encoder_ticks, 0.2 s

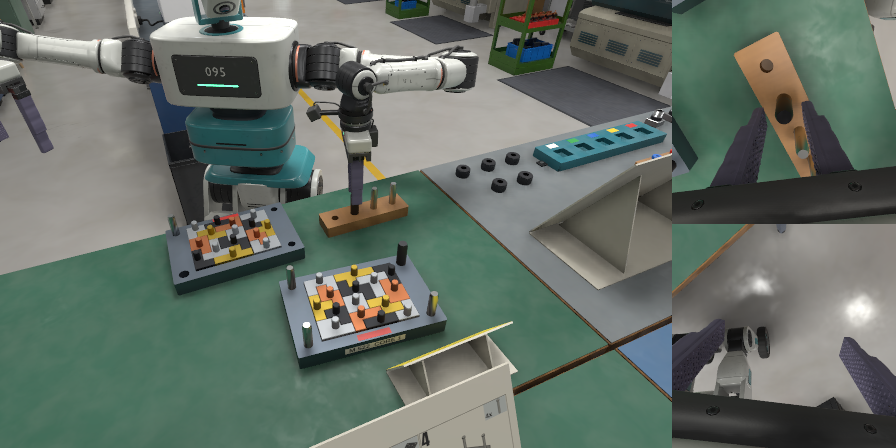R joints 126 73 -95 109 -69 114 -125, 360 -371 218, 0 0 -100, -26 -97 1, 128. L joints 122 88 -109 137 100 -99 -27, 285 340 85, 0 1 -100, -97 -23 0, 40. Torso joints 312. Base. Camera 1080 416 638, -77 -12 -63, -14 99 -2
3480,2875,964,3289,1258,3344,627,128,3437,3051,811,3606,3188,925,1737,40,312,0,0,2048

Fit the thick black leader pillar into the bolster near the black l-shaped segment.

3480,2875,964,3289,1258,3344,627,128,3417,3058,800,3613,3163,945,1734,40,313,0,0,2048
